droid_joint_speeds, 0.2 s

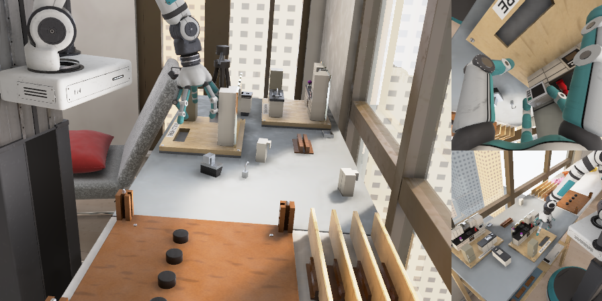R joints -40 15 136 -17 19 42, 383 243 105, 20 4 -98, 95 24 20, 80, tips 0 -48 147, 113 -37 129, 29 39 147, -28 39 147, -113 -36 129. Torso joints 762. Base. Camera 927 -975 518, -33 87 -37, 93 36 4

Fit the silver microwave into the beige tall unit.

[0.00, 0.01, 0.00, -0.01, -0.01, 0.01, 0.52, 0.000, -0.023, -0.001, 0.000, 0.000, 0.000, 0.011, 0.018, 0.002, -0.018, 0.023, -0.001, 0.000, 0.000, 0.000, 0.000, 0.000, 0.000, 0.00]
